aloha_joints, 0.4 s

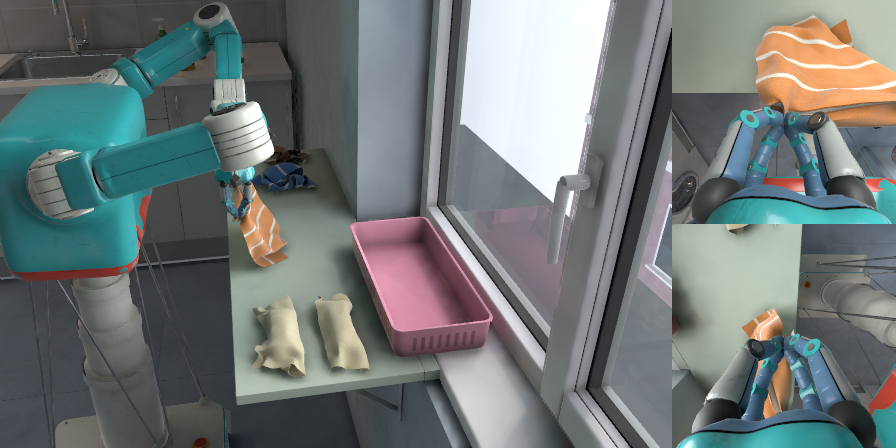R joints 105 41 -83 119 103 -78 -37, 332 -63 168, 0 -1 -100, -71 71 0, 2, tips 0 -7 124, 6 0 123, 0 8 124, -8 0 123. L joints 113 48 -95 124 -72 68 46, 333 103 167, -2 1 -100, 70 -71 -2, 3, tips 0 8 122, 10 0 121, 0 -8 121, -7 0 122. Torso joints 377. Base. Camera 335 -1285 768, 15 87 -47, 98 -18 -1
[1.978, 0.844, -1.662, 2.159, -1.249, 1.188, 0.808, 0.03, 0.000, 0.008, 0.122, 0.010, 0.000, 0.121, 0.000, -0.008, 0.121, -0.007, 0.000, 0.122, 1.828, 0.711, -1.449, 2.083, 1.801, -1.363, -0.647, 0.01, 0.000, -0.007, 0.124, 0.006, 0.000, 0.123, 0.000, 0.008, 0.124, -0.008, 0.000, 0.123, 0.377, 0.000, 0.000, 0.000]

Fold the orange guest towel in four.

[2.061, 0.862, -1.575, 2.138, -1.114, 1.271, 0.794, 0.00, 0.000, -0.013, 0.107, -0.016, 0.000, 0.102, 0.000, 0.017, 0.101, 0.021, 0.000, 0.098, 1.899, 0.782, -1.363, 2.109, 1.929, -1.434, -0.662, 0.00, 0.000, 0.017, 0.107, -0.024, 0.000, 0.097, 0.000, -0.023, 0.098, 0.023, 0.000, 0.098, 0.377, 0.000, 0.000, 0.000]
